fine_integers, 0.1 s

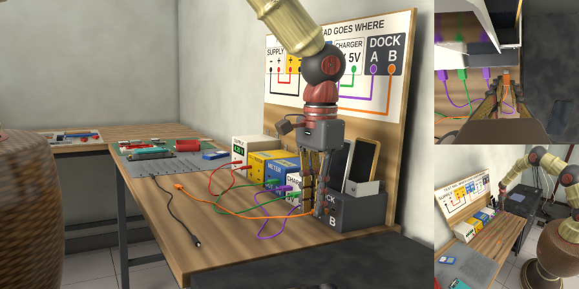R 454 -536 63, 1 -1 -100, -58 -82 0, 16. Base. Camera -234 -738 328, 83 53 -20, 54 -84 0
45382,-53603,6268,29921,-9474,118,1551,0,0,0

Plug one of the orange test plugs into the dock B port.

45854,-53925,6274,29924,-9480,105,0,3,3,1
